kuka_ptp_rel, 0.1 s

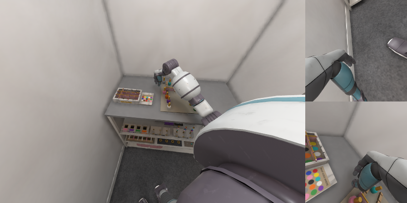R joints 26 37 -1 99 31 -78 13, 697 -463 965, 2 1 -100, 99 -12 2, 14, tips 21 41 154, 30 75 154, 5 75 155. L joints -10 11 -4 49 1 -23 -5, 78 366 272, -48 25 -84, -86 9 51, 119, tips 22 14 152, 30 -130 154, 6 -130 154. Torso joints 563. Base. Head -32 49. Camera 102 -41 1541, 56 -35 -75, -52 -85 0

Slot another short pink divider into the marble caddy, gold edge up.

R: PTP_REL {A1 -1.69, A2 0.39, A3 1.81, A4 0.53, A5 -1.66, A6 -0.31, A7 2.60}
